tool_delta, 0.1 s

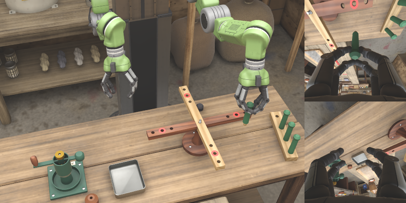R -116 1001 1007, 9 94 -33, 97 -15 -18, 55, tips 19 -35 146, 18 36 147, -18 35 146, -18 -35 147. L 330 947 874, 4 94 -35, 99 0 10, 13, tips 18 14 146, 18 -15 146, -18 -6 143, -18 6 143. Base. Camera 2003, 0 72 69, 100 0 0

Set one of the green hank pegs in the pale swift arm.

R500500500500500500499t500500500i500500500m500501500r500499500 L468456504501499503487t500484493i500522490m500512494r500488494 B500500500
